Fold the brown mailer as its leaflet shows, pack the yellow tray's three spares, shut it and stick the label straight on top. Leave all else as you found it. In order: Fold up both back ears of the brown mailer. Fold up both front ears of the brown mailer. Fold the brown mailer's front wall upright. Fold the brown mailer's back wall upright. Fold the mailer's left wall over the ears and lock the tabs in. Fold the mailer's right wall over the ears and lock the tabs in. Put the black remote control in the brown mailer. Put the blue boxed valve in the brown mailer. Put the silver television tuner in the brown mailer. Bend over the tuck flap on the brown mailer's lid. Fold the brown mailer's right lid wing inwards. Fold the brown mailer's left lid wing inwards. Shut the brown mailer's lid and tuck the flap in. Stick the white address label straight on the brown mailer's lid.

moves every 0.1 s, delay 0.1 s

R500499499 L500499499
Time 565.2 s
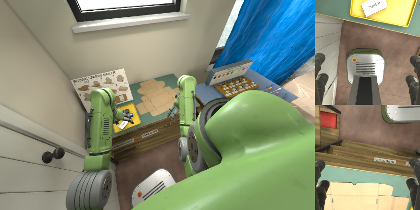C551 R536647351500600500416500445126t518426647i518574647m482574647r482426647e534612279 L444640320500600500584500555126t518574647i518426647m482426647r482574647e449601246 E467552

hold
hold
L500500498
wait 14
R499500498 L499500499500499500500t500499500i500501500m500501500r500499500
R493501498t500506500i500494500m500494500r500506500 L495502498500491500500t500494500i500506500m500506500r500494500
R487502499500500501500t500512500i500489500m500489500r500511500 L491504496500482500500t500488500i500512500m500512500r500488500
R485503499499500501500t500511500i500489500m500489500r500511500 L489505495500476500500t500489500i500511500m500511500r500488500
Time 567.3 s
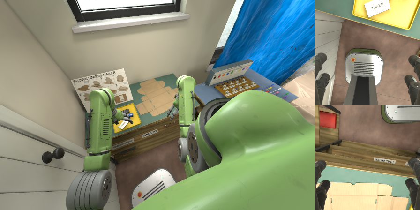C551 R534648350500600500416500445124t518430647i518570647m482570647r482430647e534613278 L442641320500600500578500562124t518570647i518430647m482430647r482570647e448601247 E467552

R484503498499500501500t500509499i500490499m500490499r500510499 L487507495500473500500t500491500i500511500m500511500r500489500
R481503498499500502500t500506500i500489500m500489500r500511500 L487507495501472500500t500494500i500511500m500511500r500489500
R479504499t500505500i500489500m500489500r500511500 L487507495500472500500t500495500i500511500m500511500r500489500e496507497
R478505499499500502500t500505500i500488500m500488500r500512500 L487507495500472500500t500495500i500511500m500511500r500489500e496501497
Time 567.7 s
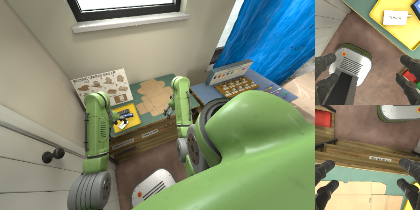C551 R527649350498600498416497445097t518442647i518555647m482555647r482445647e533613279 L437644318500600500547500588097t518558647i518445647m482445647r482555647e447606246 E467552

R477505499499500502500t500507500i500489498m500489498r500511498 L487507495500472500500t500493500i500511497m500511497r500489497e496502497
R477505499499500502500t500508500i500489493m500489493r500511493e497500502 L487507495500472500500t500492500i500511493m500511493r500489493e496503497
R477505498499500502500t500508500i500488487m500488487r500512487e496498502 L487507495500471500500t500492500i500512487m500512487r500488487e496504498
R476504498500500502500t500509497i500488486m500488486r500512486e496500503 L487506495500471500500t500491497i500512487m500512487r500488487e496503498
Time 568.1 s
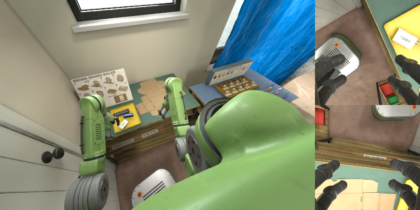C551 R517652350496600496416494445074t518451647i518540642m482540642r482460642e532614280 L431647316501600500505500600073t518549647i518460642m482460642r482540642e445607244 E467552

R476505499500500502500t500509494i500491491m500491491r500509491e496501504 L486507495499472500500t500491493i500509491m500509491r500491491e495503499
R477505499499500502500t500509490i500496496m500496496r500504496e496501505 L487507495499472499500t500491490i500504496m500504496r500497496e497500501
R477505499499500502500t500511487i500498499m500498499r500502499e497500503 L487507495500471498500t500490487i500502499m500502499r500498499e495506499
R477505499499500502500t500511493i500497499m500497499r500503499e498498502 L487507495500472498500t500490493i500503499m500503499r500497499e495507499
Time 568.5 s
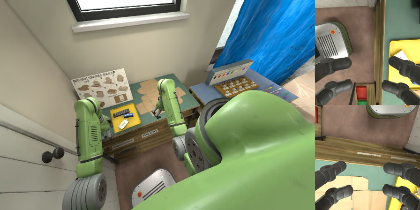C551 R506654350493600495417491446051t518463639i518530631m482530631r482470631e530614282 L425650315502600499462502593051t518537638i518470631m482470631r482530631e443608243 E467552

R477504499499500503500t500508501i500489496m500489496r500511496 L487507495499472498500t500492501i500511496m500511496r500489496
R477504499t500497502i500499500m500499500r500501500 L487506495499472498500t500503502i500501500m500501500r500499500
R478505498499500502500t500498496i500502501m500502501r500498501 L487507495499472498500t500501497r500503501
R477505499499500502500t500500495 L487507495499472498500t500500495i500495502m500495502
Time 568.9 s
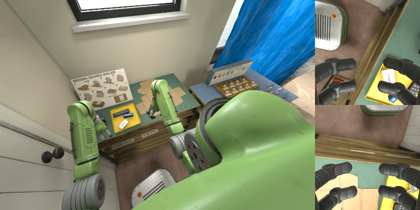C551 R496657350490599493417488446039t518469636i518525629m482525629r482475629e528614284 L420653313506600500427504568040t518531635i518476630m482476630r482524630e441611243 E467552

R477505499499500502500 L487507495499472497500t500499497i500499500m500499500r500501500e494503498
R477505499499500502500t500502500i500494498m500494498r500506498e496502504 L486507495499472497500t500496499i500508497m500508497r500492497e493503499
R477505499499500502500t500499499i500501500m500501500r500499500 L487507495499472496500t500501499i500499500m500499500r500501500
R477504499499500502500t500501499 L487506495499472496500t500498499i500500499m500500499r500499500
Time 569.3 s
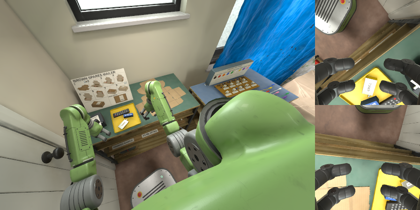C551 R485659350488599491417485446038t518471631i518525630m482525630r482475630e525615287 L414657311510599501405509531036t518529631i518476629m482476629r482524629e438613242 E467552

R478504499500500503500 L487507495499472496500t500500499i500495501m500495501r500505501
R478505499500500503500t500501500 L487507495499472496500t500499500i500497501m500497501
R479505499499500502500 L487507495499472496500
R482504499 L487507495499472496500
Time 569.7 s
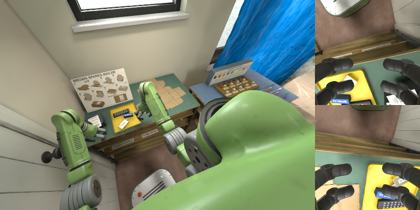C551 R477661350485598490418482446041t518471630i518528631m482528631r482472631e521617290 L409659310515599505401515494040t518528630i518473630m482473630r482528630e435618241 E467552

R485503499500500502500 L488507495499473497500
R486503498500500502500 L489506495499476497500
R487502499 L492504496500480497500
R492501499499500501500 L495502497500488499500
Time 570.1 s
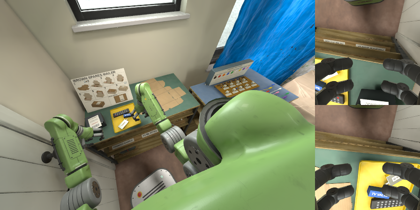C551 R468663350483598489418480446041t518471630i518528631m482528631r482472631e518618292 L403663308518598510415520452041t518528631i518472631m482472631r482529630e433622240 E467552

hold
L500499499500500500500
L501499499
hold
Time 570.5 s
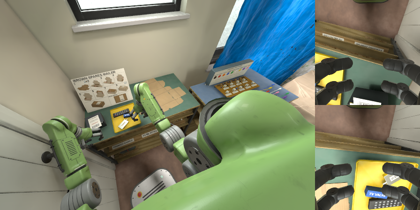C551 R467663350483598488418479447041t518471630i518528631m482528631r482472631e517619293 L402663308518598511418521446041t518528631i518472631m482472631r482529630e433624239 E467552

hold
L501499499
R501499499
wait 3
R500499499 B502495498
B507487496
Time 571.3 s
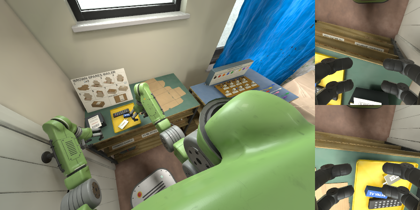C551 R467663350483598488418479446041t518471630i518528631m482528631r482472631e518619293 L402663308518598511418521447041t518528631i518472631m482472631r482529630e433624239 E467552

B512478493
B516469490
B520461488
B524454486
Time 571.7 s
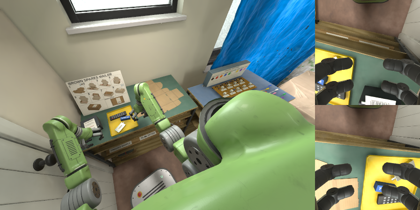C551 R468663351483598489418479446041t518471630i518528631m482528631r482472631e519619295 L403663309518598512418522447041t518528631i518472631m482472631r482529630e434624241 E467552

B526449484
B528445482
L501499498 B529442481
B530441481
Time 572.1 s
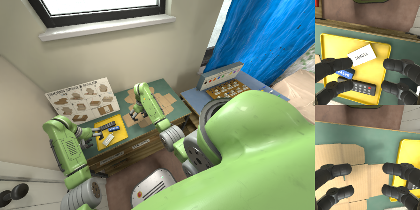C551 R467663350483598488418479446041t518471630i518528631m482528631r482472631e518619293 L402663308518598511418521447041t518528631i518472631m482472631r482529630e433624240 E467552

B530441481
B530442482
B528445483
B526450484
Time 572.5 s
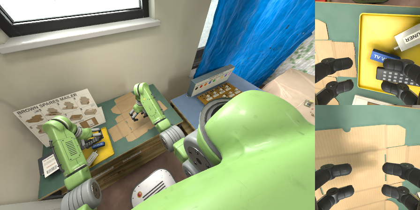C551 R467663350483598488418479446041t518471630i518528631m482528631r482472631e517618292 L402663307518598511418521446041t518528631i518472631m482472631r482529630e433624239 E467552

B523455485
B519462487
B515470490
B511479493
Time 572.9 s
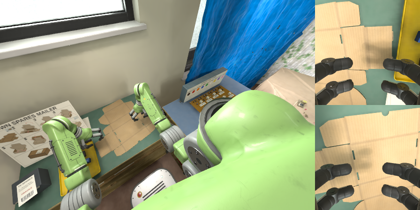C551 R467663349482598488418479447041t518471630i518528631m482528631r482472631e517618291 L402663307517598511418521446041t518528631i518472631m482472631r482529630e433623238 E467552

B507487496
hold
hold
hold
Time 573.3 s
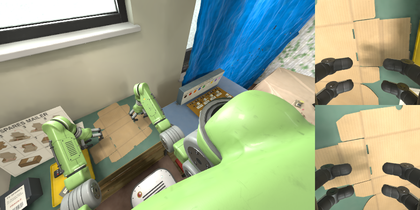C551 R466663349482598488418479447041t518471630i518528631m482528631r482472631e517618291 L402663307517598511418521446041t518528631i518472631m482472631r482529630e432624238 E467552

hold
hold
hold
hold
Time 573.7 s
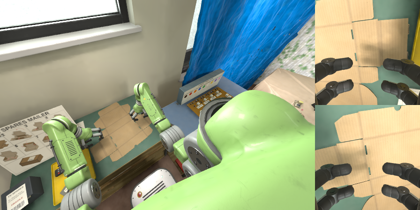C551 R467663350483598488418479446041t518471630i518528631m482528631r482472631e518619293 L402663308518598511418521447041t518528631i518472631m482472631r482529630e433624240 E467552

hold
hold
hold
E504501
